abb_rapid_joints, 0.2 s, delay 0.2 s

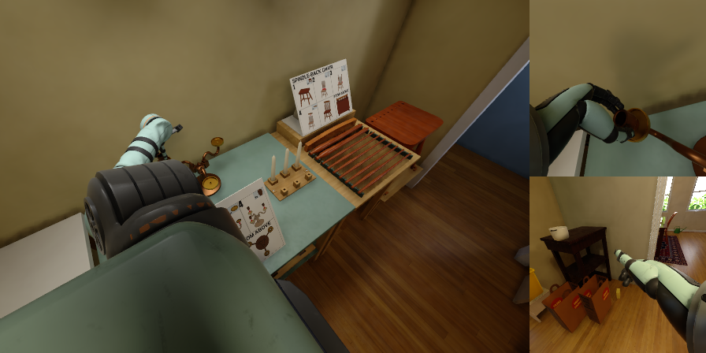R joints -28 44 44 99 56 -54 89, 277 -707 338, 74 6 -67, 8 -100 0, 0, tips 54 81 67, 19 68 88, 4 70 94. L joints -26 45 46 73 43 -90 97, 44 791 204, 3 0 -100, 45 -89 2, 34, tips 12 -16 105, 20 -63 106, 5 -63 106. Torso joints 416. Base. Head 54 50. Camera 37 62 785, 37 52 -77, 81 -59 0
T_ROB_R: MoveAbsJ [-27.7,44.3,44.2,99.0,55.5,-53.8,89.4], vmax, fine, tool0;
T_ROB_R: g_MoveTo 0.0;
T_ROB_R: Set_thumb [54.4,80.5,67.3];
T_ROB_R: Set_index [19.0,67.9,88.1];
T_ROB_R: Set_middle [4.2,70.4,93.7];
T_ROB_L: MoveAbsJ [-25.6,45.2,46.1,73.5,42.8,-90.0,97.3], vmax, fine, tool0;
T_ROB_L: g_MoveTo 34.2;
T_ROB_L: Set_thumb [12.4,-16.0,104.8];
T_ROB_L: Set_index [19.6,-62.9,105.5];
T_ROB_L: Set_middle [5.4,-62.6,105.5];
Set_torso [416.3];
Set_base [0.0,0.0,0.0];
Set_head [54.0,50.0];

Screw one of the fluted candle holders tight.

T_ROB_R: Set_thumb [54.0,80.8,67.1];
T_ROB_R: Set_index [19.1,68.0,88.1];
T_ROB_R: Set_middle [4.3,70.1,93.8];
T_ROB_L: MoveAbsJ [-0.2,51.5,53.2,44.6,32.6,-118.3,138.6], vmax, fine, tool0;
T_ROB_L: g_MoveTo 34.4;
T_ROB_L: Set_thumb [12.3,-16.1,104.8];
T_ROB_L: Set_index [19.6,-63.1,105.5];
Set_head [53.9,50.0];
